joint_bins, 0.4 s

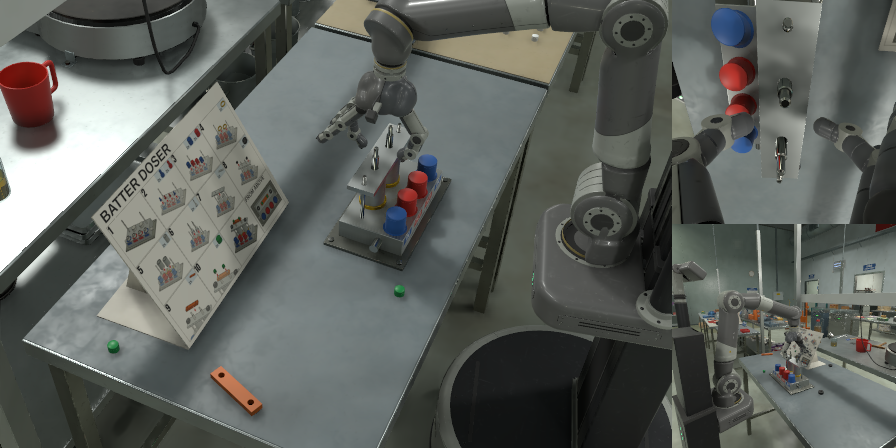R joints 9 2 4 107 -25 84 -16, 498 -33 981, 1 0 -100, 98 -22 1, 63, tips 0 -44 169, 30 116 164, 0 42 170, -30 114 166. Torso joints 574. Base. Camera 352 1274 2017, 13 -71 -69, -98 -20 3

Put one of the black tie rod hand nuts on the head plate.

128 127 128 124 126 134 125 104 128 128 128 128 131 125 128 128 128 128 131 125 128 128 128 128
